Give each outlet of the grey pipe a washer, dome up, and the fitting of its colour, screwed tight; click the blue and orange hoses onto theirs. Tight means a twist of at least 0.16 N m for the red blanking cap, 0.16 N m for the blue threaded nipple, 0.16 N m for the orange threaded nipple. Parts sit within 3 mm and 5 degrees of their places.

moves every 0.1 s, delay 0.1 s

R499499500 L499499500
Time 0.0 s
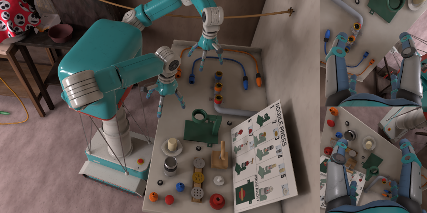C551 R507701422500600500534500594126t500427623i572500623m500572623r428500623e446642384 L553701484500600500466500406126t500573623i573500623m500427623r427500623e535660553

R499495501e502502496 L499495500e504503500
R499488501e506502489 L498487501e508505499
R499481500e508500486 L499480501e510502498
R499478500e509498486 L500478500e508499497
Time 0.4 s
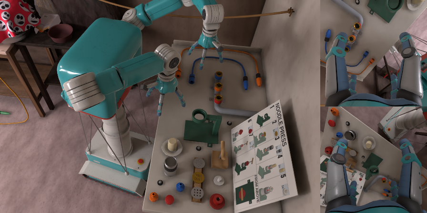C551 R507697423500600500533500594126t500427623i572500623m500572623r428500623e447643382 L553698484500600500466500406126t500573623i573500623m500427623r427500623e536661552

R499480500e510498487 L499480500e507498497
R500487500e511504488 L499487500e506501497
Re509510491 L500495500e505506498
hold
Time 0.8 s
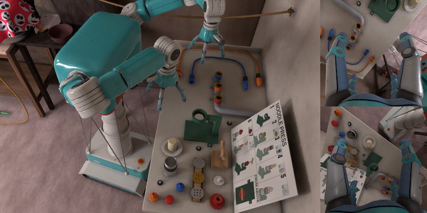C551 R507691423500600500533500594126t500427623i572500623m500572623r428500623e452642376 L553691484500600500466500406126t500573623i573500623m500427623r427500623e539660551

hold
hold
hold
B500500501
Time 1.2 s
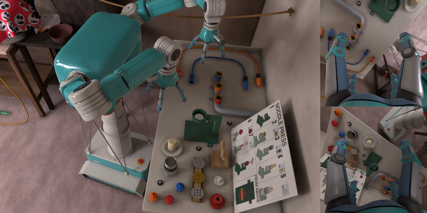C551 R507691423500600500533500594126t500427623i572500623m500572623r428500623e453644375 L553691484500600500466500406126t500573623i573500623m500427623r427500623e540661550

B500500504
B500500511
B500500519
B500501526
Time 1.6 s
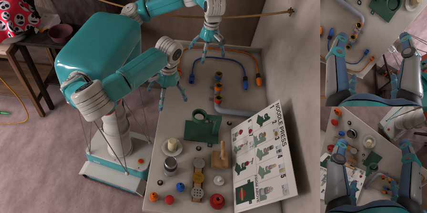C551 R509691423500600500532500595126t500427623i572500623m500572623r428500623e454644375 L554691485500600501468500405126t500573623i573500623m500427623r427500623e539661551

B500502531
R500499501 L500499501 B500503535
B500504541
L500499501 B500505547
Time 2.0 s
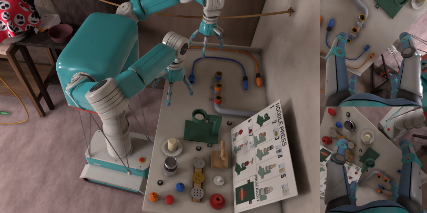C551 R515691430500600500522500597126t500427623i572500623m500572623r428500623e464644376 L554691496500600501477500403126t500573623i573500623m500427623r427500623e534661559

B500507551
B500508556
L500499501 B500510559
B500512564
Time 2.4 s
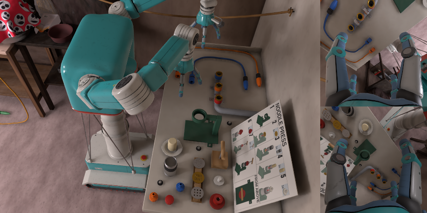C551 R524691442500600500506500600126t500427623i572500623m500572623r428500623e482644381 L552691514500600500493500400126t500573623i573500623m500427623r427500623e523661572

R500499501 B500515567
B500517569
B500519573
B501522577
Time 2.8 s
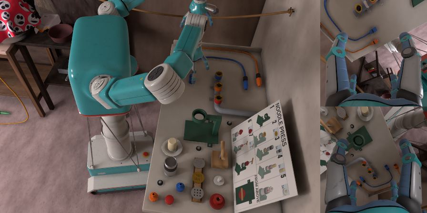C551 R534691460500600500486500599126t500427623i572500623m500572623r428500623e505644391 L546691535499600500514500401126t500573623i573500623m500427623r427500623e505661587

B502525580
R500499501 L500499501 B503527581
B504530579
B505533575
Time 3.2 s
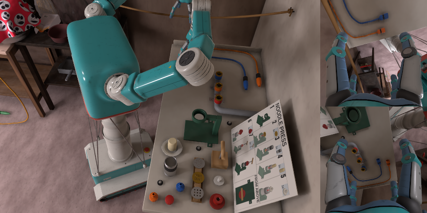C551 R540691484500600500460500592126t500427623i572500623m500572623r428500623e529644409 L532691560499600500539500408126t500573623i573500623m500427623r427500623e480661599

B506535567
B505538563
B504541562
B504544561
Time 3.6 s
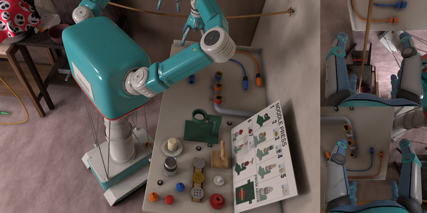C551 R541691510500600500438500578126t500427623i572500623m500572623r428500623e551644436 L513691582499600500562500422126t500573623i573500623m500427623r427500623e453661606

B504546559
B503549556
B503551553
B503554549
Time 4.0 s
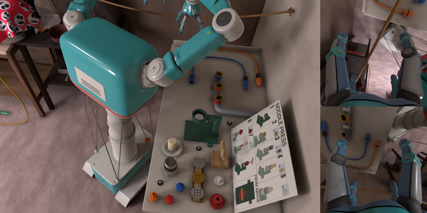C551 R537691534500600500421500561126t500427623i572500623m500572623r428500623e564644464 L493691597499600500579500439126t500573623i573500623m500427623r427500623e428661605

B502556546
B501558543
B501561537
B501563532
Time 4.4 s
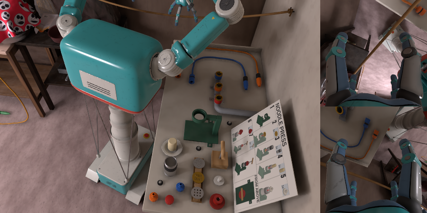C551 R529691553500600500410500544126t500427623i572500623m500572623r428500623e570644491 L474691606500600500590500456126t500573623i573500623m500427623r427500623e408661601

B500565529
B499567523
B499569517
B499571511
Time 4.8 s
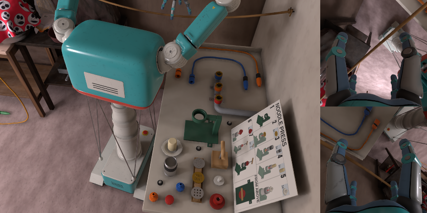C551 R522691567500600500405500531126t500427623i572500623m500572623r428500623e571644512 L459691611500600500595500469126t500573623i573500623m500427623r427500623e394661596

B498572506
B497573500
R500498497 B496574498
B496574500
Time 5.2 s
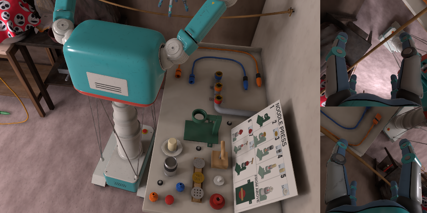C551 R519691572500600500403500526126t500427623i572500623m500572623r428500623e571644521 L455691613500600499597500474126t500573623i573500623m500427623r427500623e389661594

B494574501
B487575495
B475573508
B463570526
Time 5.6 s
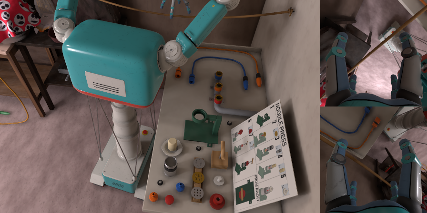C551 R522691567499600500405500530126t500427623i572500623m500572623r428500623e571644514 L459692611499600499595501469126t500573623i573500623m500427623r427500623e393662595

B453569526
B444567526
B438566526
B434565525
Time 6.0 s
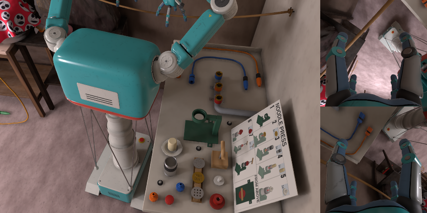C551 R515691547500600500405500530126t500427623i572500623m500572623r428500623e565644497 L453691591499600500595500469126t500573623i573500623m500427623r427500623e387661578

B430564525
B429562525
B431561525
B435560525
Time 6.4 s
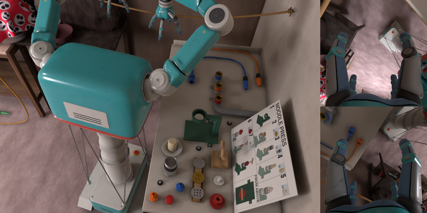C551 R507691521500600500405500530126t500427623i572500623m500572623r428500623e557644472 L444691565499600500595500469126t500573623i573500623m500427623r427500623e379661553

B442559525
B451559524
B460558524
B471558524
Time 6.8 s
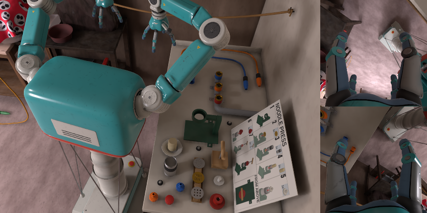C551 R500691501500600500405500530126t500427623i572500623m500572623r428500623e550644450 L437691545500600500595500469126t500573623i573500623m500427623r427500623e372661532

B483558524
B491558522
B494558511
B496559491
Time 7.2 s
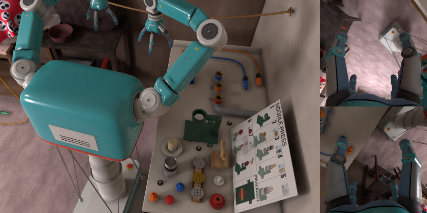C551 R496691501500600500404500527126t500427623i572500623m500572623r428500623e548644449 L431691542500600500596500473126t500573623i573500623m500427623r427500623e366661524

L502497496 B496559477
R500498497 B495559465
B493558467
B492554483
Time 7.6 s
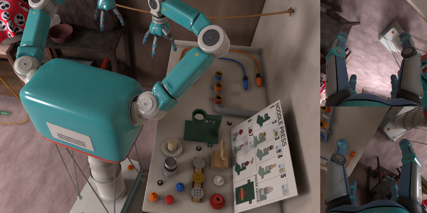C551 R503691492500600500407500537126t500427623i572500623m500572623r428500623e548644439 L443691540499600500593500463126t500573623i573500623m500427623r427500623e374661529

B493552483
B494552468
R502498497 L502499497 B494551457
B493548460
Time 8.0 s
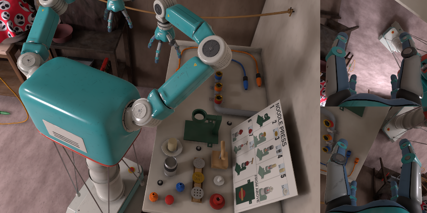C551 R508691482500600500412500547126t500427623i572500623m500572623r428500623e547644425 L454691537500600500588500453126t500573623i573500623m500427623r427500623e384661533

B494545459
R499499501 B495543454
L501499500 B495542443
R502499498 L502499498 B495540436
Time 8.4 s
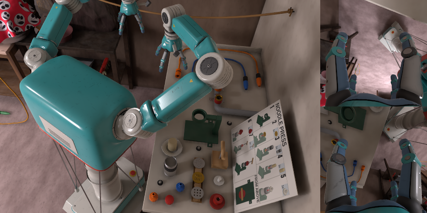C551 R514691467500600500421500561126t500427623i572500623m500572623r428500623e544644404 L471691530500600500579500439126t500573623i573500623m500427623r427500623e400661537

B495536441
B495533440
B496531431
L501499498 B497528429
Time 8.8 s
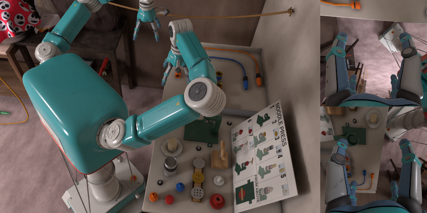C551 R519691445500600500437500577126t500427623i572500623m500572623r428500623e534644377 L490691516499600500563500423126t500573623i573500623m500427623r427500623e423661539

B498525427
L500499501 B498522420
R500499499 L501499499 B499520418
B499517419
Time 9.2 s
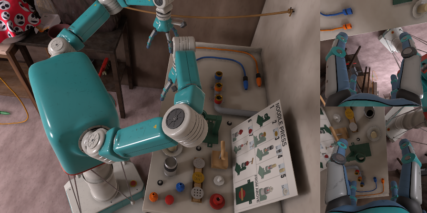C551 R519691422500600500456500590126t500427623i572500623m500572623r428500623e518644353 L508691498499600500543500410126t500573623i573500623m500427623r427500623e448661536

B500514417
R500499500500501500500 B501511416
B502508414
B502506415
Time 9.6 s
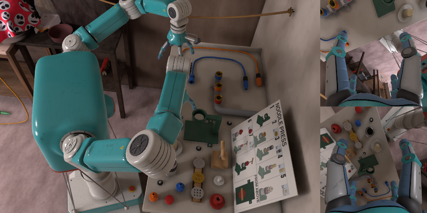C551 R514691399500600500480500598126t500427623i572500623m500572623r428500623e496644332 L522691475499600500521500402126t500573623i573500623m500427623r427500623e472661527

B503503416
B504500421
B503498421
B503495423
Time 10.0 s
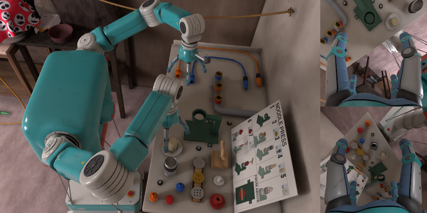C551 R505691378500600500504500600126t500427623i572500623m500572623r428500623e471644318 L531691451500600500497500400126t500573623i573500623m500427623r427500623e495661512

B503492430
L500499500 B502490435
B501488439
B501485442
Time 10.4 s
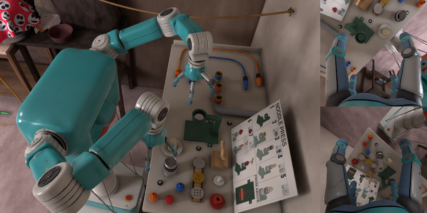C551 R494691362500600500525500597126t500427623i572500623m500572623r428500623e447644310 L535691427500600501475500403126t500573623i573500623m500427623r427500623e513661495

B501483448
B501481453
B501479455
B501477459
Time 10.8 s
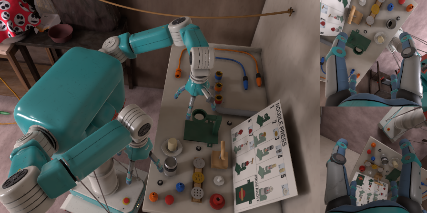C551 R484691352500600500540500592126t500427623i572500623m500572623r428500623e429644308 L534691410500600501461500408126t500573623i573500623m500427623r427500623e524661479

B501476462
B503474465
B504473469
R501499499500499500500 B504472483
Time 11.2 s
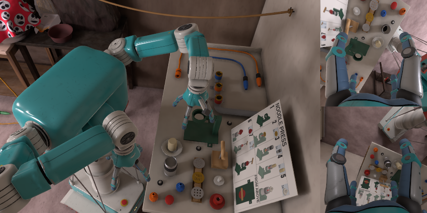C551 R475691346500600500550500586126t500427623i572500623m500572623r428500623e415644309 L531691398500600500450500413126t500573623i573500623m500427623r427500623e530661468

B504471490
B504471493
L497498501
hold
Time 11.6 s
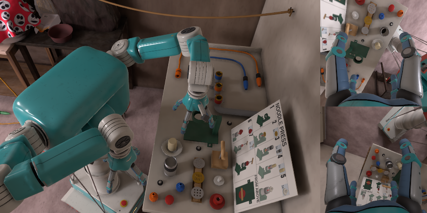C551 R474691345500600500552500586126t500427623i572500623m500572623r428500623e411644309 L531691395500600501448500415126t500573623i573500623m500427623r427500623e532661463

hold
hold
hold
L499498501
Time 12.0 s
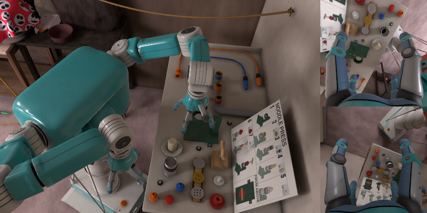C551 R474691344500600500552500586126t500427623i572500623m500572623r428500623e411644309 L532692395500600501448500414126t500573623i573500623m500427623r427500623e532661463

hold
hold
hold
R490499493 L507506508500494500500t500493500i493500500m500507500r507500500e502497511 B500500500
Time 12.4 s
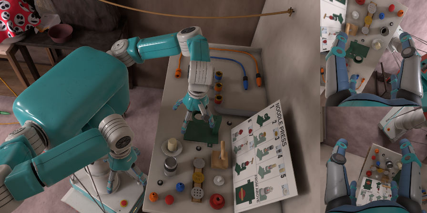C551 R474691345500600500552500586126t500427623i572500623m500572623r428500623e411644309 L532691395500600501448500414126t500573623i573500623m500427623r427500623e532661463

R480499485 L515514516500488500500t500488500i488500500m500512500r512500500e502492522
R469497479 L518518522500484500500t500489500i489500500m500511500r511500500e504496527
R468498475 L525520525500481500500t500491500i489500500m500511500r511500500e507504529
R470500473 L529525527500480500500t500494500i489500500m500511500r511500500
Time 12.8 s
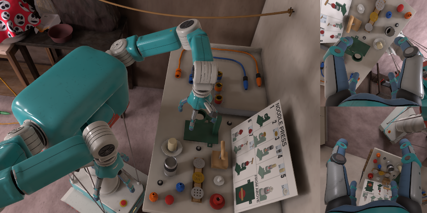C551 R464690338501600500552499586126t500427623i572500623m500572623r428500623e402646306 L538698402500600501465501406108t500561623i561500623m500439623r439500623e532660471

R467499474 L527525528500480500500t500495500i489500500m500511500r511500500
R464497474 L524523527500480500500t500495500i489500500m500511500r511500500
R465498475 L525522525500480500500t500494500i489500500m500511500r511500500
R472500478 L527524525500480500500t500493500i489500500m500511500r511500500
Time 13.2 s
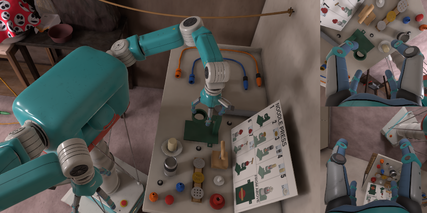C551 R451691325501600500551499586126t500427623i572500623m500572623r428500623e386652301 L550709414499600501495501400088t500554624i548500624m500452624r452500624e536664483

R480499483 L528524526500480499500t500492500i488500500m500512500r512500500
R489498492 L526523527500480499500t500491500i488500500m500512500r512500500
R495498498 L526523527500480500500t500491500i488500500m500512500r512500500
L527524526499480500500t500489500i487500500m500513500r513500500
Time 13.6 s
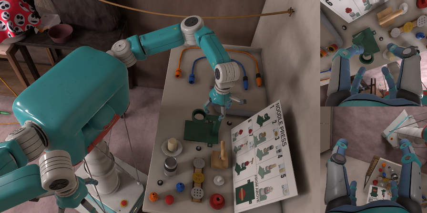C551 R444691319501600500551500586126t500427623i572500623m500572623r428500623e377656299 L562720426500600501526501403065t500544624i534500624m500466624r466500624e537670492

L527524526499480500500t500488500i492500500m500508500r508500500
L526523526500480500500t500487499i494500499m500506499r506500499
L526523526500480500500t500487499i496500499m500504499r504500499
L526523527500480500500t500497499i493500498m500507498r507500498
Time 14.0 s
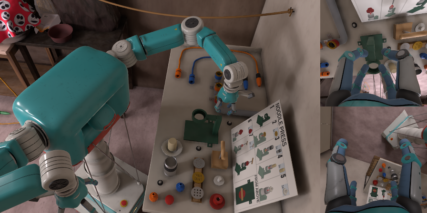C551 R444691319500600500551500586126t500427623i572500623m500572623r428500623e376656299 L574731437499600500554500416040t500529623i524500623m500476623r476500623e538675499

L527524526500480499500t500498500i498500500m500502500r502500500
L527524526500480499500t500499500i499500500m500501500r501500500
L526524526500480500500t500494499i495500498m500505498r505500498
L524526524500480500500t500499500i500500501m500500501r500500501
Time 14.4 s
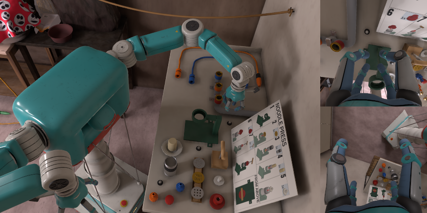C551 R444691319500600500551500586126t500427623i572500623m500572623r428500623e376656299 L586742449500600500576500435032t500525623i521500623m500479623r479500623e538680503

L520530520500482500500t500497499i495500499m500505499r505500499
L511536512500489499500t500499501i503500501m500497501r497500501
L503540504t500499501
L499535500500500500500
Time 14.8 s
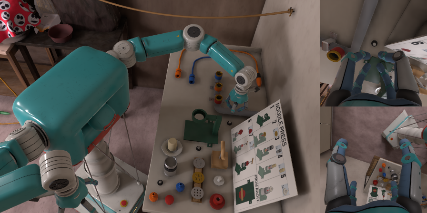C551 R444691319500600500551500586126t500427623i572500623m500572623r428500623e376656299 L593757456500600500588500453027t500521623i519500622m500481622r481500622e539687503

L499526499
L500513499
hold
L499498501
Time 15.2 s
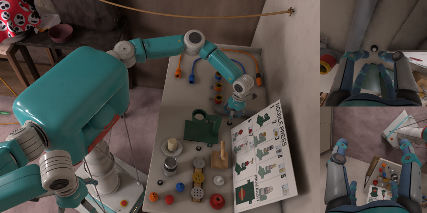C551 R444691319500600500551500586126t500427623i572500623m500572623r428500623e377656299 L593767456500600500588500453030t500522623i522500623m500478623r478500623e540693501

hold
hold
hold
L499498500
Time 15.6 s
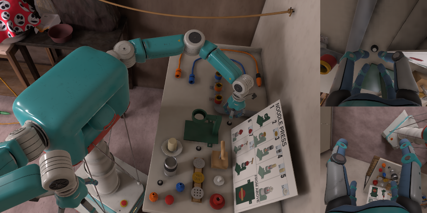C551 R444691319500600500551500586126t500427623i572500623m500572623r428500623e377656299 L593767456500600500588500453030t500522623i522500623m500478623r478500623e540693501

R498498501 L499497500
hold
hold
hold
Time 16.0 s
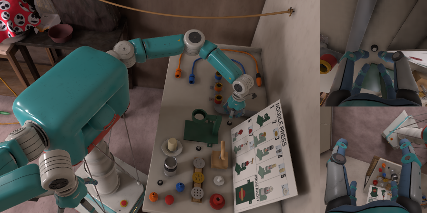C551 R444691319500600500551500586126t500427623i572500623m500572623r428500623e376656300 L592767456500600500588500453030t500522623i522500623m500478623r478500623e540693502

L498505498508500496500
L497513495516500494500
L497520494513500495500
L499523498507499497500
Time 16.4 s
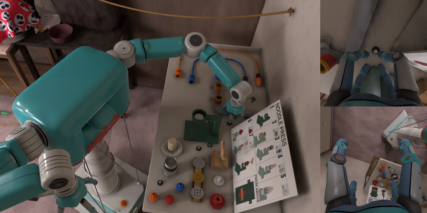C551 R444691319500600500551500586126t500427623i572500623m500572623r428500623e376656300 L592771454505599514588502453030t500522623i522500623m500478623r478500623e541693497

L499522501
R499498501 L499518501
L499513500
L499510500
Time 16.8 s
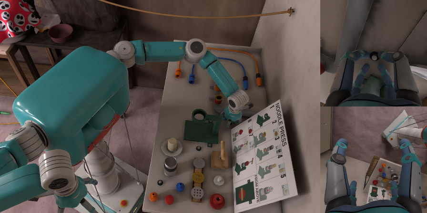C551 R444690319500600500551500586126t500427623i572500623m500572623r428500623e376656300 L592780454507598518589503454030t500522623i522500623m500478623r478500623e541698493

L499506500
L500501500
hold
Lr499500501
